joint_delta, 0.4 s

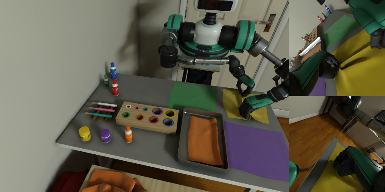R joints 93 -2 -90 100 74 -55 9, 302 250 15, 1 1 -100, -7 100 1, 0, tips 18 46 120, 18 58 125, 4 48 126, -13 47 122, -28 49 109. L joints 47 60 -27 101 100 -86 -60, 480 256 15, 0 0 -100, -6 100 0, 0, tips 16 -53 118, 20 -63 125, 4 -64 125, -12 -59 122, -28 -61 110. Torso joints 165. Base. Camera 1253 -58 630, -76 -22 -61, -28 96 1

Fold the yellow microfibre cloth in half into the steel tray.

R500499501499500499500500t502526485i502477490m501487493r500500500l500500500 L500501501501500500500500t504480488i500522492m500509496r500501500l500501500 B500500500
